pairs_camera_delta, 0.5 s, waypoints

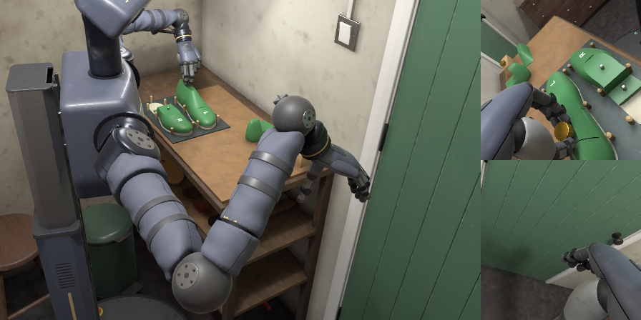R 177 67 981, -5 82 57, 96 -11 25, 96, tips 15 -12 123, 21 106 124, 4 106 125, -13 107 122, -28 104 102. L -202 -302 1841, -4 82 57, -42 -53 74, 19, tips 16 -30 124, 23 -63 125, 6 -64 125, -10 -43 56, -22 -41 51. Base. Camera 925, 5 -82 -57

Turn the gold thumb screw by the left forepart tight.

R: position x=+0 y=+0 z=+0 | L: position x=+1 y=+0 z=-1 rotation rx=-1.7 ry=+27.6 rz=+19.7 grip=-14 thumb thumb_x=+0 thumb_y=-1 thumb_z=+0 index index_x=+0 index_y=+0 index_z=-1 middle middle_x=+0 middle_y=+1 middle_z=-1 ring ring_x=+0 ring_y=+0 ring_z=+0 little little_x=+1 little_y=+1 little_z=+1 | base forward=+0 left=+0 turn_left=+0.0
